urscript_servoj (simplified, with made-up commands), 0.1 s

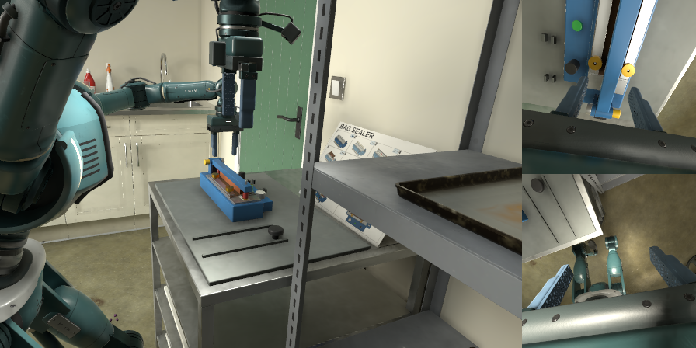R joints 152 35 -120 97 -42 97 -129, 379 -173 383, 0 0 -100, 0 -100 0, 110. L joints 95 61 -87 89 -88 99 -55, 486 372 167, -1 1 -100, -99 -13 1, 58. Torso joints 361. Base. Camera 224 -765 481, 31 90 -31, 95 -31 5
right: servoj([2.6518, 0.6193, -2.0969, 1.6986, -0.7324, 1.6845, -2.2508])
right: rq_move(0)
left: servoj([1.6622, 1.0714, -1.5110, 1.5518, -1.5313, 1.7200, -0.9540])
left: rq_move(121)
set_torso([0.361])
set_base([0.000, 0.000, 0.0000])

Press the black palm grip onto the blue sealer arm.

left: servoj([1.6700, 0.9582, -1.5318, 1.5674, -1.5148, 1.6982, -0.8342])
set_base([0.000, 0.000, -0.0002])
